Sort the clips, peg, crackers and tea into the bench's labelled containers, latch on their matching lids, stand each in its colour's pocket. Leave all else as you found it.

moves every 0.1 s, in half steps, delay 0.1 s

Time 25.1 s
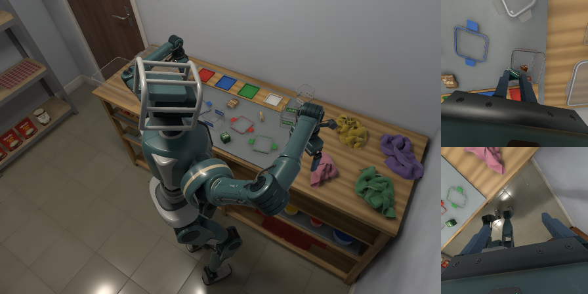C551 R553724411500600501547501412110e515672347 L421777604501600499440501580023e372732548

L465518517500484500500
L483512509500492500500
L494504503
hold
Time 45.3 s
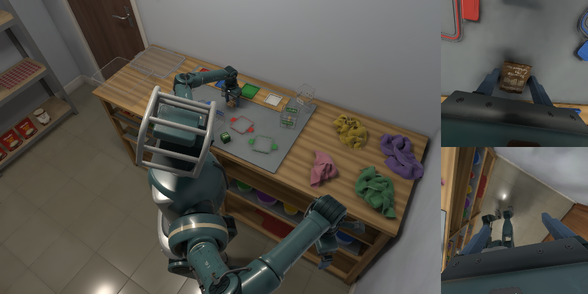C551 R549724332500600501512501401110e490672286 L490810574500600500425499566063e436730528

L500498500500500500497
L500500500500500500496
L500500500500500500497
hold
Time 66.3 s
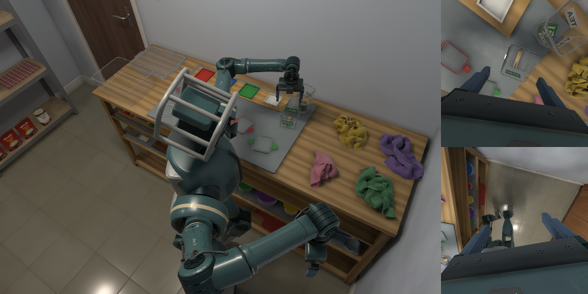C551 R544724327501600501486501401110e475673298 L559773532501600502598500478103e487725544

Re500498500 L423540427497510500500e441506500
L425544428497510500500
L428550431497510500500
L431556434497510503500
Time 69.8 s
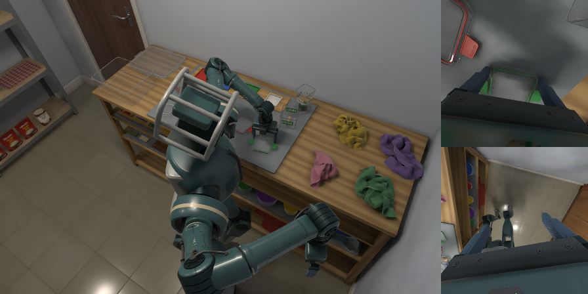C551 R544724327501600501486501401110e475672298 L530809506500600500594500465098e473724545

L528416523e484510499
L546416539
L557426550
L569442558
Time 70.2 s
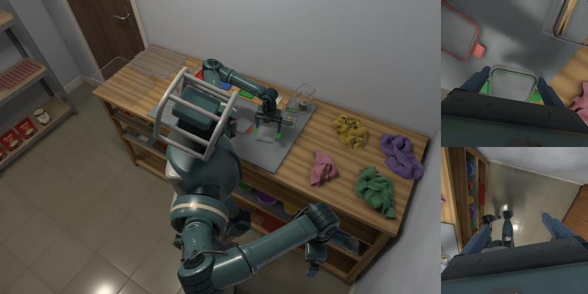C551 R544724327501600501486501401110e475672298 L536792510500600500594500465098e469725544

L575454563
L579466567
L581476569
L579488567
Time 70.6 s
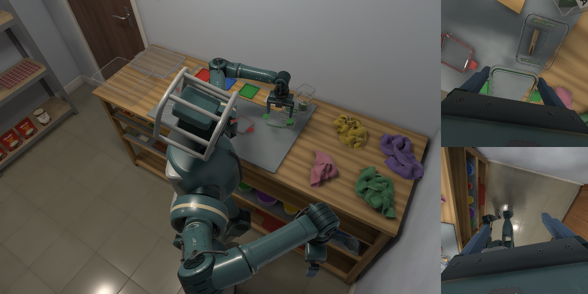C551 R544724327501600501486501401110e475672298 L551782523500600500594500465098e479725545

L573500562
L554514547
L535520530
L516516515
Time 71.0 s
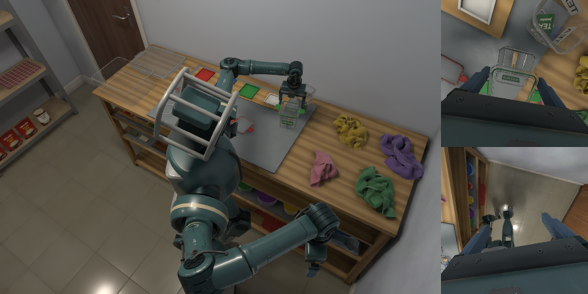C551 R544724327501600501486501401110e475672298 L566781535500600500594500465098e491724544

hold
hold
hold
L498514514494500497500
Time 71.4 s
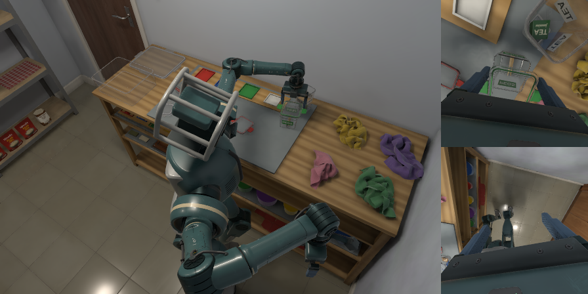C551 R544724327501600501486501401110e475672298 L568783537500600500594500465098e493725544

L494528527488500495500
L494538527488500495500
L495536517491500495500
L499526507
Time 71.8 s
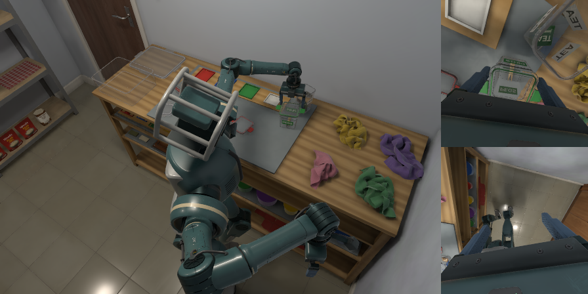C551 R544724327501600501486501401110e475672298 L567789542503600494593495465098e491725544

L500516503
L500510500
L500506500
L501504496
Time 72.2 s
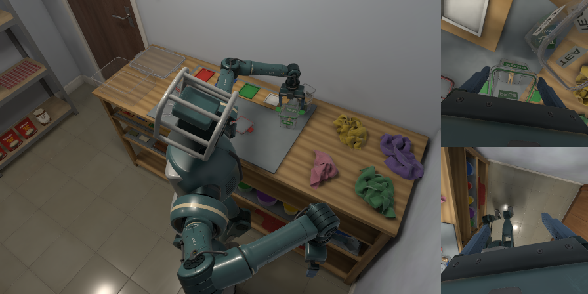C551 R544724327501600501486501401110e475672298 L567792542504600493593494465098e491725544

L503504494
L504504493
L505506491
L504508493504500501500
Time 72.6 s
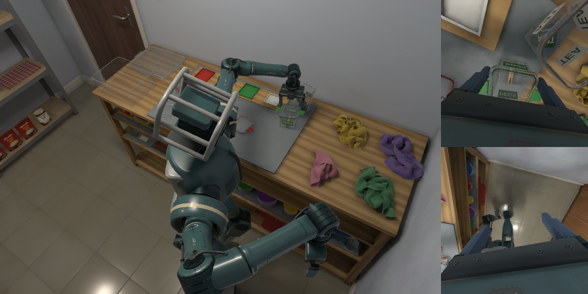C551 R544724327501600501486501401110e475672298 L568792542503600493593494465098e491725544

L503508494509500502500
L501510496509500502500
L501508499506500503500
L500510500503500503500
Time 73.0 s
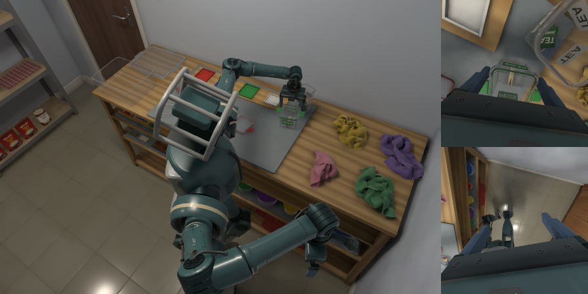C551 R544724327501600501486501401110e475672298 L568793541501600500593499464099e493725544

L500514500
hold
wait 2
L500506500
L500500500
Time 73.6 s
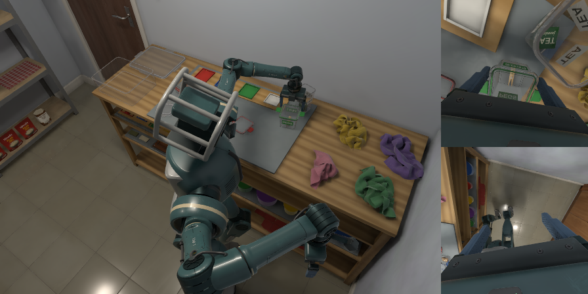C551 R544724327501600501486501401110e475672298 L568793542500600500593500464098e493725543

L500492500
L500486500
hold
L499494499
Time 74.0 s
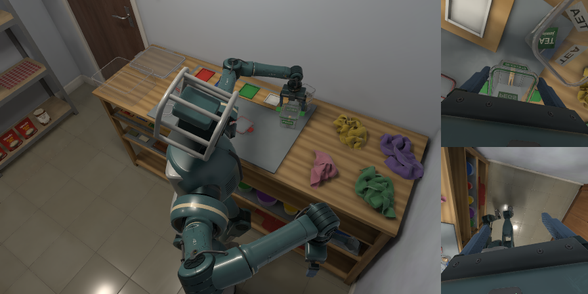C551 R544724327501600501486501401110e475672298 L568792542500600501593500464098e493725544

hold
hold
L500506500
L500512500500500500512
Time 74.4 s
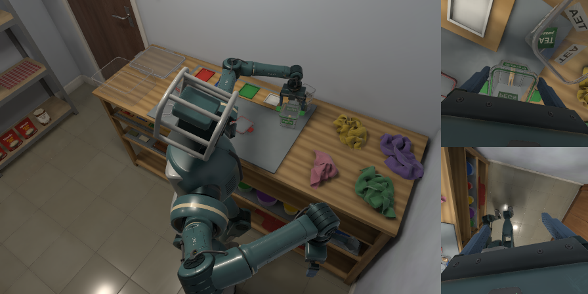C551 R544724327501600501486501401110e475672298 L568791541500600501593500464098e493725544

L500510500
hold
hold
L500498500
L500486500
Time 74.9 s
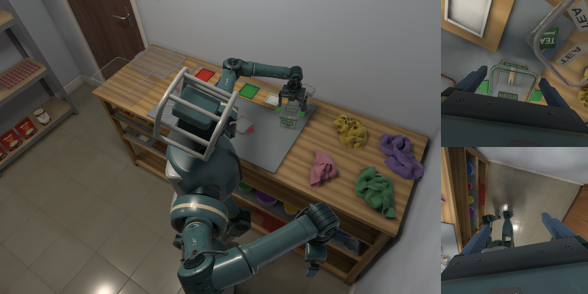C551 R544724327501600501486501401110e475672298 L568792542500600501593500464110e493725544

L500476497
L494478483
L487488469
L486500462499498501500
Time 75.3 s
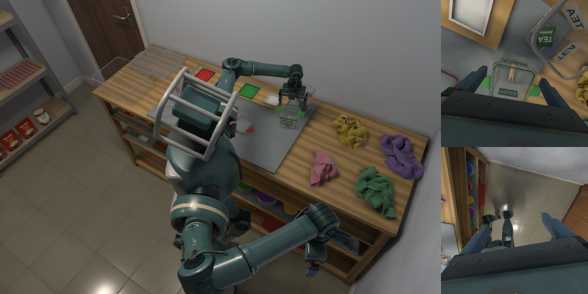C551 R544724327501600501486501401110e475672298 L567789540500600501593500464110e492725544

L489510465500498503500
L493520478502500504500
L497526492502500504500
L499526499500500506500
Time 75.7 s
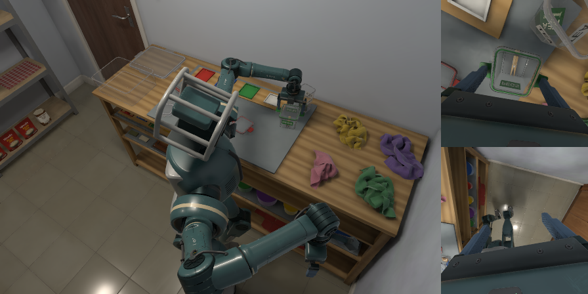C551 R544724327501600501486501401110e475672298 L565790534499600501594502465110e491725544

L499530499499500504460
L500526500500500500460
L500526500498500496490
L503532500495500487490
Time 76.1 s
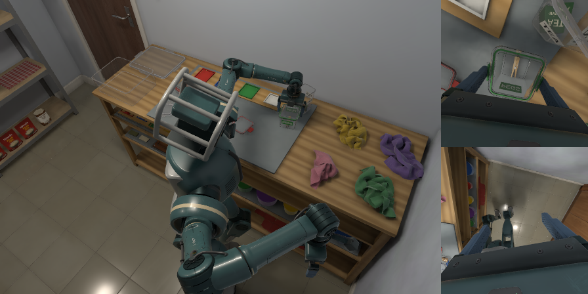C551 R544724327501600501486501401110e475672298 L564794533496600502594504465106e493725544

L506538500492500482490
L506540500494500483490
hold
L503532500499500499500
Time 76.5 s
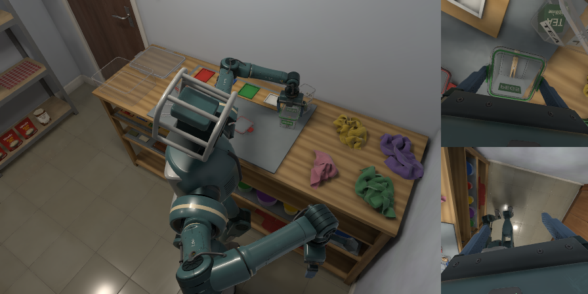C551 R543724326501600501486501401110e475672297 L564794533502600500594498465105e491725544

L501524501500500503500
L500522500502500504500
hold
hold
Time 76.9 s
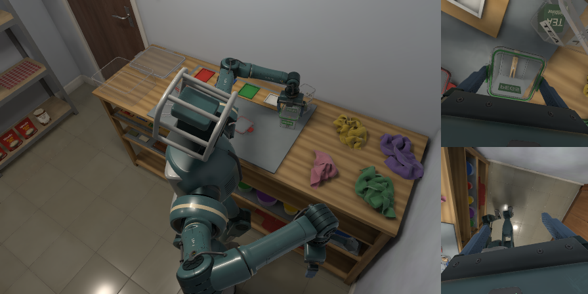C551 R544724327501600501486501401110e475672298 L565794533502600500594498465105e491725544

L500522500502500504510
hold
hold
hold
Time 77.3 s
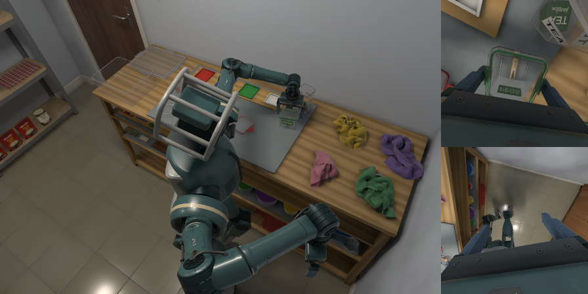C551 R544724327501600501486501401110e475672298 L565797533500600500594500465110e491725544

L499492501500500500500
L499466501
L497442500500496500500
L481442497500484500500
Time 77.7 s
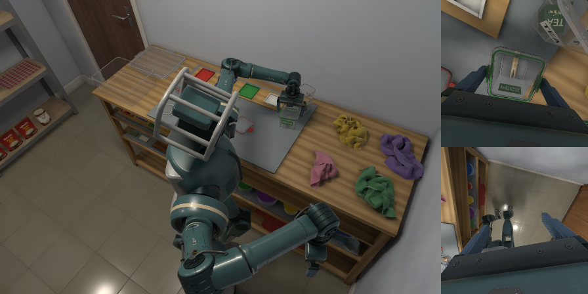C551 R544724327501600501486501401110e475672298 L564793533500600500594500465110e491725544

L466460496500472500500e465500506
Re499502501 L460474496500468500500e459506503
L463480496500470500500
L472488496500476500500
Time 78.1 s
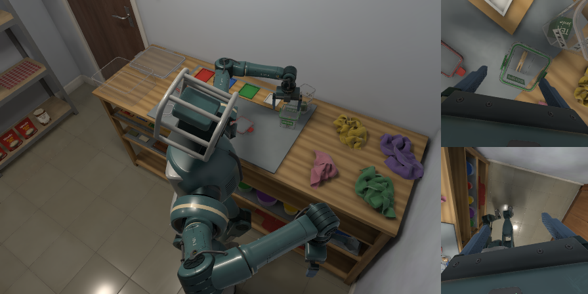C551 R544724327501600501486501401110e475673298 L558784533500600500599500484110e484725545

L479498497499482501500
hold
L497502500
L500500500500500500500
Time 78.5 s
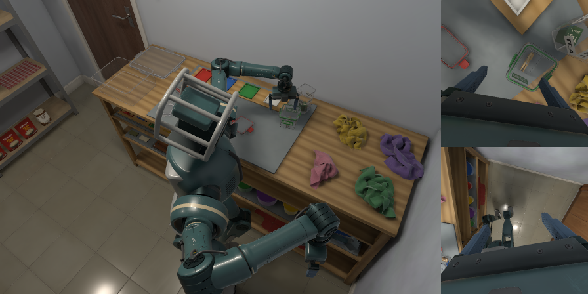C551 R544724327501600501486501401110e475672298 L554783532500600500600500494110e480725545

hold
L500500500 B499500501
B497501507
B492504520
B485507535
B478510548
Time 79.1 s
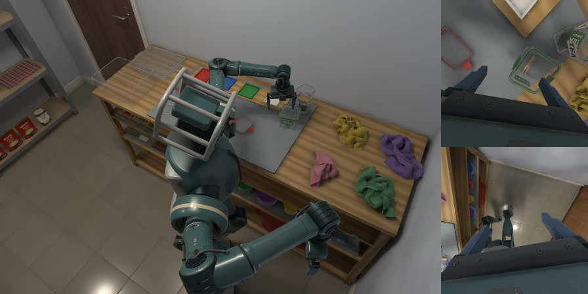C551 R545724330500600501489501401110e476672299 L550783535500600500600500497110e475725546

B474512558
B470513567
B468514573
B466515576
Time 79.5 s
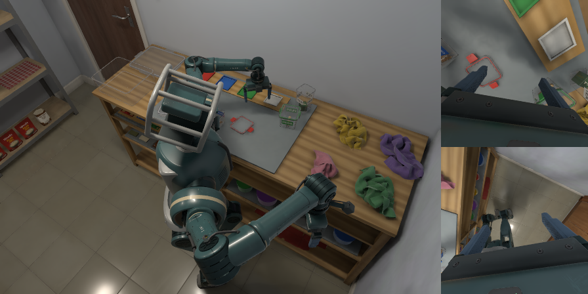C551 R547724351500600501505501400110e485672309 L519783554500600500599500513110e443725553

B466515575
B468514572
B471512566
B475510557
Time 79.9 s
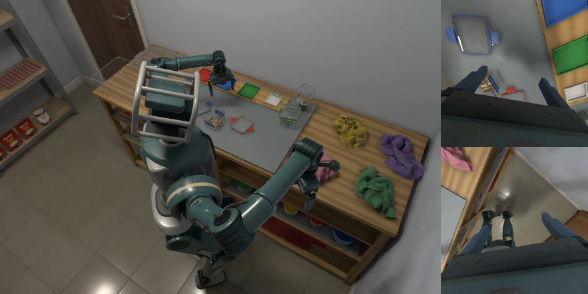C551 R545724380500600501527500404110e493672325 L472784572500600500594500535110e399725554

B480509546
B486507533
B492504519
hold
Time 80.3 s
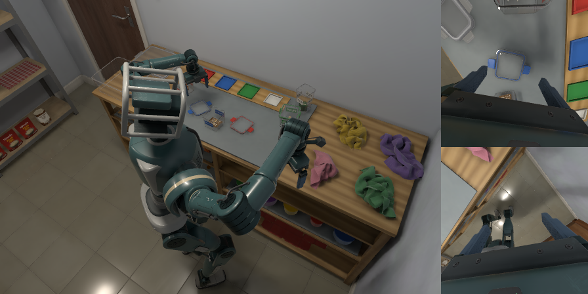C551 R540724397500600501540500409110e497672336 L441783577500600500588500548110e371725549

hold
hold
hold
hold
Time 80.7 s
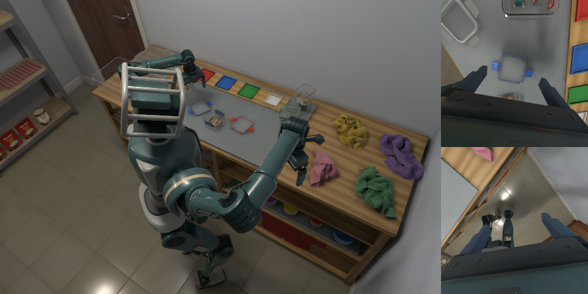C551 R540724398500600501541501409110e497672337 L439783577500600500588500548110e369725548

hold
hold
L500518500
L501538501
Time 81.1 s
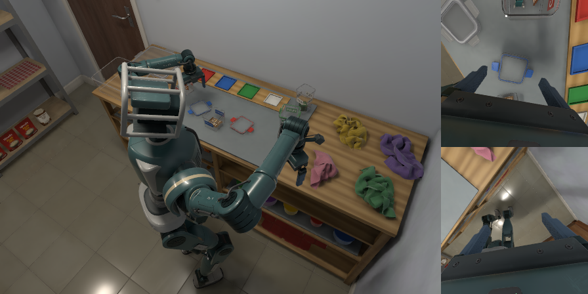C551 R540724398500600501541501409110e497672337 L439784577500600500587500548110e369725548

L501554501
L501560501
L501552501
L501536501
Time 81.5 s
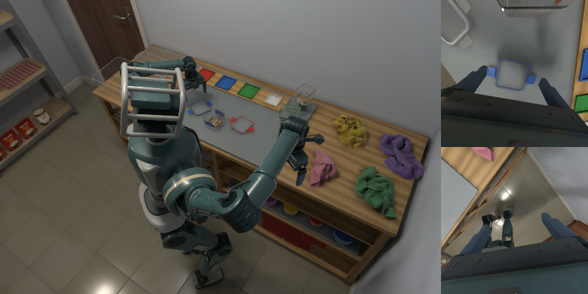C551 R540724398500600501541501409110e497672337 L439795577500600500587500549110e371725549

L501518501
hold
hold
hold
L497520500
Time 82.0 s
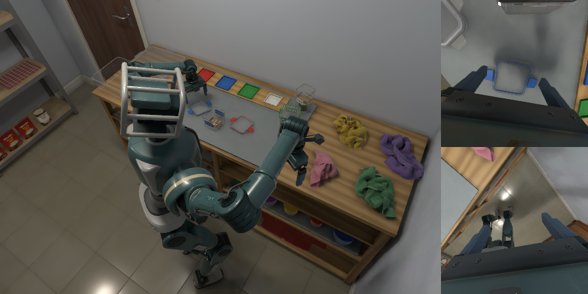C551 R540724398500600501541501409110e497672337 L440799578500600500587500548110e372725550

L496540499
L497546500
L500540500500498500500
L500532500
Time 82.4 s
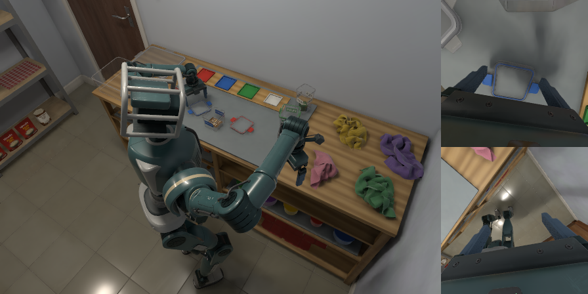C551 R540724398500600501541501409110e497672337 L439805578500600500587500549110e373725550

L499524501
L500514500
hold
hold
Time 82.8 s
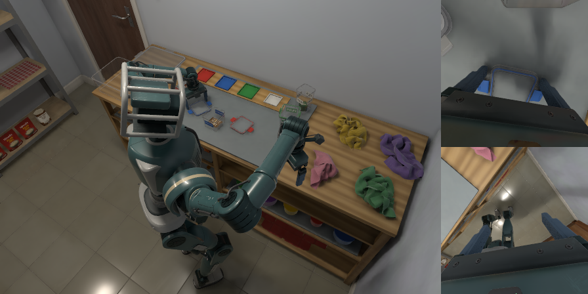C551 R540724398500600501541501409110e497672337 L439810578500600500587500549110e375725551

L500500500500500500460
L500500500500500500460
L500500500500500500460
L500500500500500500460
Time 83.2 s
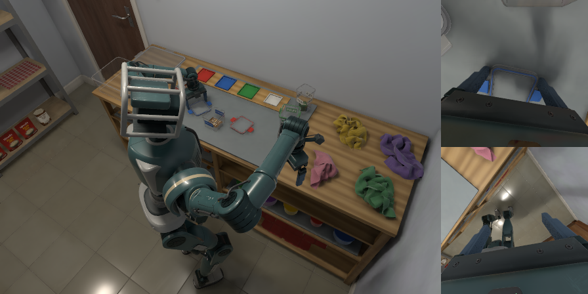C551 R540724398500600501541501409110e497672337 L439811578500600500587500549099e375725551

L500500500500500500490
L500500500500500500490
L500500500500500500490
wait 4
L500476500
L500450500
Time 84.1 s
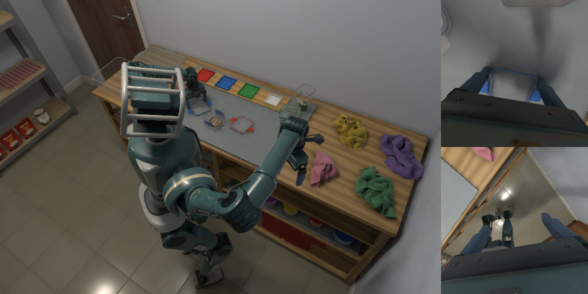C551 R540724398500600501541501409110e497672337 L439810578500600500587500549098e375725551

L503424497500502500500
L505408491500508500500
L516408480500518500500
L527418471500528500500
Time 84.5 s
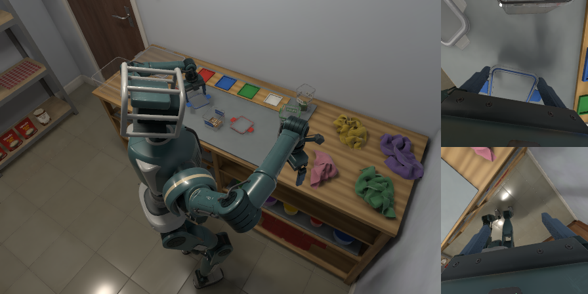C551 R540724398500600501541501409110e497672337 L440793576500600500589500546098e371724549

L534436463499534501500
L537452460499538501500
L535466459500538500500
L536474457500538500500
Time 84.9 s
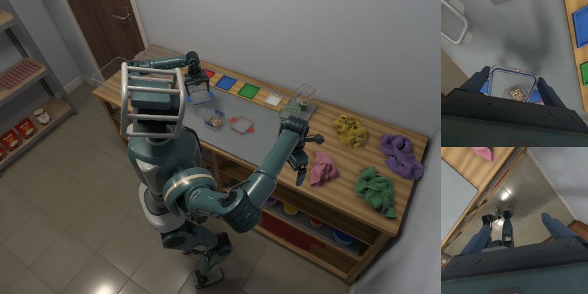C551 R540724398500600501541501409110e497672337 L447781568500600500598500522098e373724550

L535478459500536500500
L537482460500536500500
L537488460500538500500
L535492459499538499500
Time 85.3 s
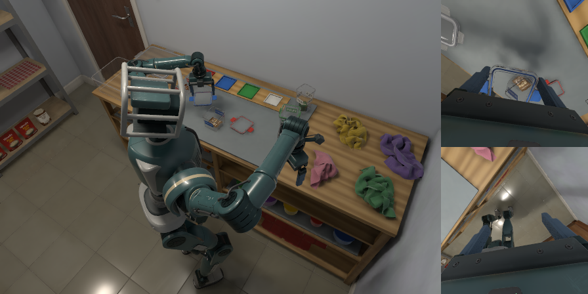C551 R540724398500600501541501409110e497672337 L454776560500600501600500495098e378724553

L535496459499536499500
L535498459500536500500
L537504460499538501500
Re500500500 L535508462499536501500e540496512
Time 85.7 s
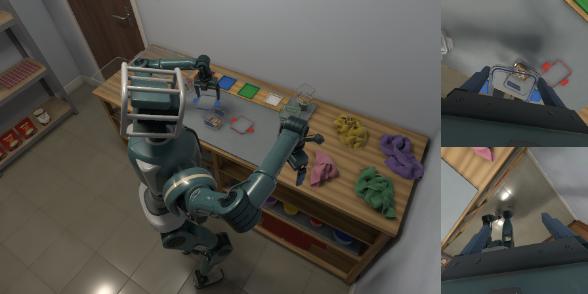C551 R540724398500600501541501409110e497672337 L461775551500600500595500468098e385725556

L532516462500534500500
L531522463501532499500
L523530472500524500500
L514532485499516499500
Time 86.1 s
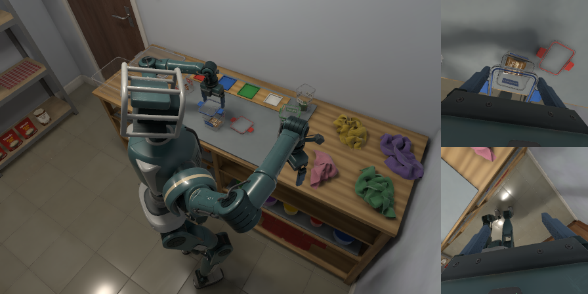C551 R540724398500600501541501409110e497672337 L468779543500600501584500446098e393725558

L505522494
hold
hold
hold
L503512514494500500500
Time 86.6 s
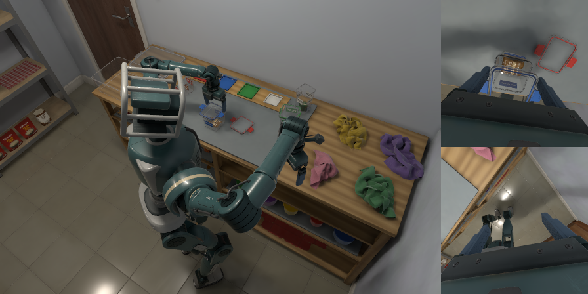C551 R540724398500600501541501409110e497672337 L469783541500600500581500442098e395726558

L507528525487500499500
L507536522487500499500
L503534514493500499500
L502524507
